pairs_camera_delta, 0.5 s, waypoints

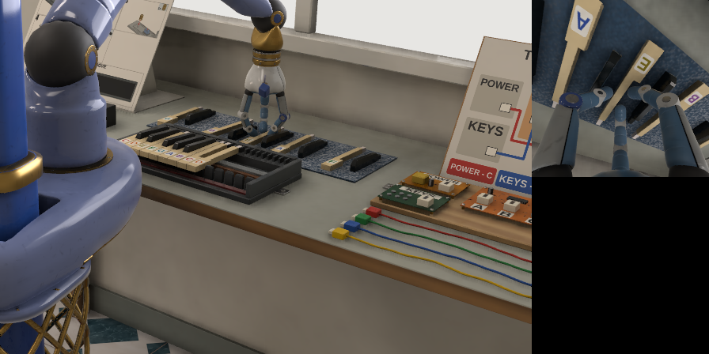R -6 -102 1928, -5 93 37, -85 -23 48, 26, tips 0 -21 146, 18 11 146, -18 11 147. Base. Camera 611, 5 -93 -35

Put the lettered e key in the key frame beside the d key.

position x=+0 y=+6 z=+3 rotation rx=+0.1 ry=+0.0 rz=-0.1 thumb thumb_x=+0 thumb_y=+1 thumb_z=+0 index index_x=+0 index_y=+0 index_z=+0 middle middle_x=+0 middle_y=+1 middle_z=-1 | base forward=+0 left=+0 turn_left=+0.0
